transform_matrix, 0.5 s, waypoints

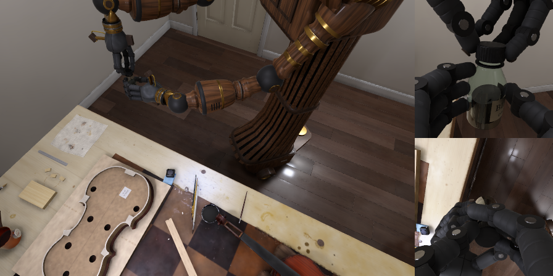R 737 -30 256, 9 19 -98, -34 -92 -21, 15, tips 0 -14 143, 23 -7 140, 0 19 146, -23 17 146. L 727 -10 205, 65 -76 -9, -76 -63 -18, 34, tips 0 30 145, 23 -17 144, 0 -22 145, -23 -23 145. Camera 632 699 847, -15 -50 -85, -96 30 0
right matrix: 0.935 -0.345 0.087 0.737 -0.355 -0.915 0.190 -0.030 0.014 -0.209 -0.978 0.256; gripper: 0.015; thumb: 0.000 -0.014 0.143; index: 0.023 -0.007 0.140; middle: 0.000 0.019 0.146; ring: -0.023 0.017 0.146
left matrix: -0.078 -0.759 0.647 0.727 -0.187 -0.626 -0.757 -0.010 0.979 -0.180 -0.093 0.205; gripper: 0.034; thumb: 0.000 0.030 0.145; index: 0.023 -0.017 0.144; middle: 0.000 -0.022 0.145; ring: -0.023 -0.023 0.145

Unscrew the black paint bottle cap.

right matrix: 0.982 -0.167 0.087 0.737 -0.182 -0.964 0.195 -0.027 0.052 -0.207 -0.977 0.258; gripper: 0.000; thumb: 0.000 0.008 0.132; index: 0.023 -0.007 0.139; middle: 0.000 0.000 0.138; ring: -0.023 -0.003 0.138
left matrix: -0.078 -0.768 0.636 0.727 -0.188 -0.615 -0.765 -0.009 0.979 -0.179 -0.096 0.205; gripper: 0.020; thumb: 0.000 -0.003 0.132; index: 0.023 -0.004 0.140; middle: 0.000 -0.008 0.142; ring: -0.023 -0.010 0.141
